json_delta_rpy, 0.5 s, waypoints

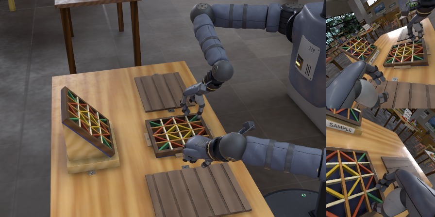R 471 -129 45, 2 0 -100, 68 -73 1, 33, tips 15 22 125, 25 70 126, 7 70 125, -9 40 65, -21 39 59. L 541 203 92, -1 -34 -94, -58 77 -27, 24, tips 15 -27 124, 24 -66 125, 6 -66 126, -10 -40 66, -21 -39 60. Base. Camera 833 1222 929, -16 -84 -53, -98 20 -3

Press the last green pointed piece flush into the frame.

{"right": {"position": {"x": 21.4, "y": -41.1, "z": 55.2}, "rotation": {"roll": 0.0, "pitch": 0.6, "yaw": 17.8}, "grip": 0.48, "thumb": {"thumb_x": -0.5, "thumb_y": -6.0, "thumb_z": -0.2}, "index": {"index_x": -1.2, "index_y": 6.7, "index_z": -1.0}, "middle": {"middle_x": -0.3, "middle_y": 6.6, "middle_z": 0.4}, "ring": {"ring_x": 0.0, "ring_y": 0.3, "ring_z": 1.2}, "little": {"little_x": 0.2, "little_y": -0.1, "little_z": 0.4}}, "left": {"position": {"x": -0.4, "y": 0.1, "z": 0.3}, "thumb": {"thumb_x": -0.1, "thumb_y": -0.5, "thumb_z": 0.0}, "index": {"index_x": 0.0, "index_y": -0.1, "index_z": 0.0}, "middle": {"middle_x": 0.0, "middle_y": 0.2, "middle_z": 0.1}, "ring": {"ring_x": 0.0, "ring_y": 0.1, "ring_z": -0.1}, "little": {"little_x": 0.2, "little_y": 0.0, "little_z": 0.1}}}
